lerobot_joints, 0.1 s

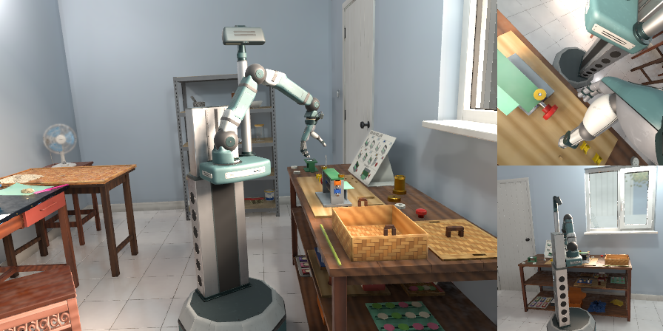R joints -86 23 99 64 -158, 119 484 232, 26 45 -86, -35 -78 -51, 87, tips 15 -4 124, 24 97 125, 6 98 125. Torso joints 608. Base. Camera 1585 -710 543, -86 47 -20, 48 87 -5
{"j1.pos": -86.2, "j2.pos": 23.5, "j3.pos": 99.2, "j4.pos": 64.0, "j5.pos": -158.0, "grip.pos": 90, "thumb_x.pos": 14.8, "thumb_y.pos": -4.2, "thumb_z.pos": 124.3, "index_x.pos": 24.3, "index_y.pos": 97.5, "index_z.pos": 125.4, "middle_x.pos": 6.4, "middle_y.pos": 97.6, "middle_z.pos": 124.9, "t1.pos": 608.3, "forward.pos": 0.0, "left.pos": 0.0, "turn_left.pos": 0.0}

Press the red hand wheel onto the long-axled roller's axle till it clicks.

{"j1.pos": -86.2, "j2.pos": 23.4, "j3.pos": 99.1, "j4.pos": 64.3, "j5.pos": -158.0, "grip.pos": 90, "thumb_x.pos": 14.8, "thumb_y.pos": -4.6, "thumb_z.pos": 124.2, "index_x.pos": 24.3, "index_y.pos": 97.5, "index_z.pos": 125.4, "middle_x.pos": 6.5, "middle_y.pos": 97.4, "middle_z.pos": 124.9, "t1.pos": 608.3, "forward.pos": 0.0, "left.pos": 0.0, "turn_left.pos": 0.0}
